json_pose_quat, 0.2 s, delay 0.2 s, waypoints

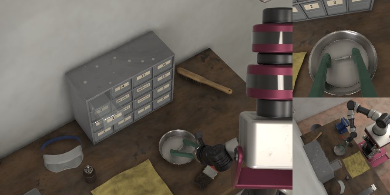R 511 -87 38, 75 9 -66, 12 -99 0, 54. Camera -264 580 1702, 51 -33 -80, -56 -83 -1
{"arm": {"position": [0.511, -0.087, 0.038], "rotation": [0.024, -0.910, -0.056, -0.411], "gripper": 0.054}}

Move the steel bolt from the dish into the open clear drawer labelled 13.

{"arm": {"position": [0.510, -0.088, 0.031], "rotation": [0.023, -0.910, -0.055, -0.411]}}
